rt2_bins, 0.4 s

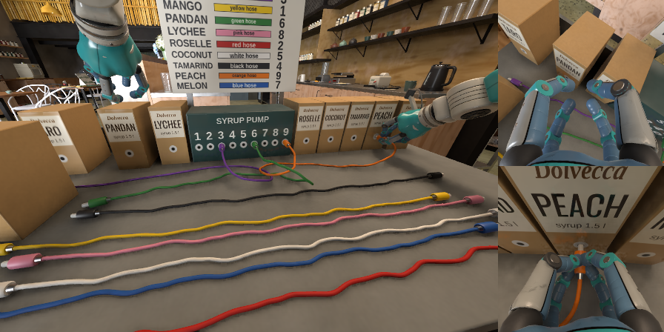R 546 -661 63, 77 -12 -63, -55 -63 -55, 6, tips 0 -4 120, 6 0 121, 0 15 121, -18 0 122. L 629 75 219, 73 17 -66, 67 -38 64, 25, tips 0 19 123, 19 0 123, 0 -19 123, -20 0 124. Base. Head -20 27. Camera 163 -32 248, 83 -31 -46, -35 -94 0

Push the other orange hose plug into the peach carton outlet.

0 139 126 129 128 128 128 255 128 131 125 125 128 123 129 124 122 132 128 122 128 128 128 128 128 128 204 128 128 128 128 128 128 128 128 128 128 128 128 128 128 128 128 128
